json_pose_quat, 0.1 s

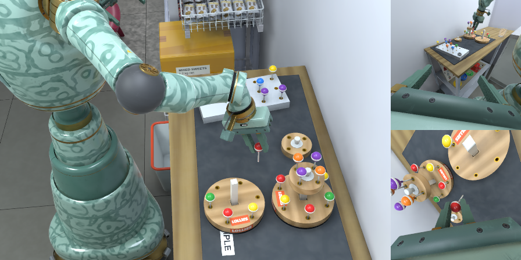R 324 -564 149, 23 -26 -94, -62 71 -34, 22. L 315 133 199, 27 -90 -35, -96 -20 -22, 110. Base. Camera -205 -1184 1095, 33 59 -73, 84 -54 -6
{"right": {"position": [0.324, -0.564, 0.149], "rotation": [0.063, -0.346, 0.922, -0.162], "gripper": 0.022}, "left": {"position": [0.315, 0.133, 0.199], "rotation": [0.286, 0.597, -0.563, 0.495], "gripper": 0.110}, "base": [0.000, 0.000, 0.000]}

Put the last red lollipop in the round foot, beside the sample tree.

{"right": {"position": [0.295, -0.603, 0.137], "rotation": [0.055, -0.312, 0.934, -0.166], "gripper": 0.019}}
